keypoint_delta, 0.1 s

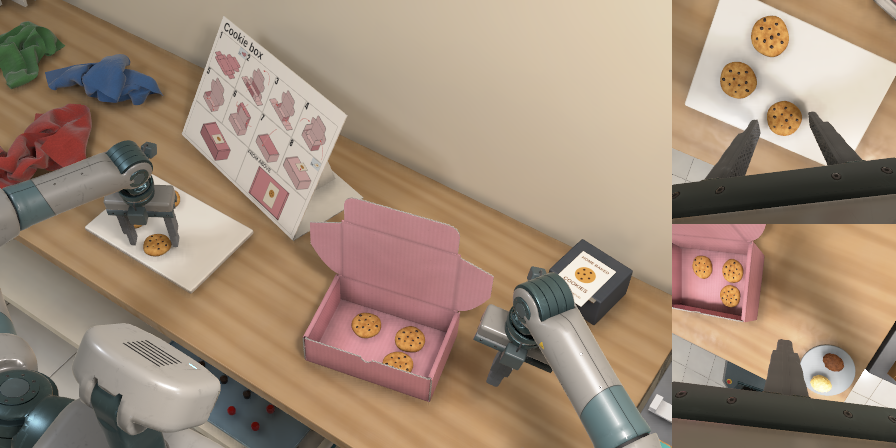R 236 1412 917, -16 98 15, 91 20 -36, 0. L -401 1537 1337, 1 99 17, 100 0 -7, 75. Base. Camera 1581, -1 75 67, 100 2 0

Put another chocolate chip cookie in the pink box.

R500500500496499502504501499 L499519501500499501500499501 B500500500
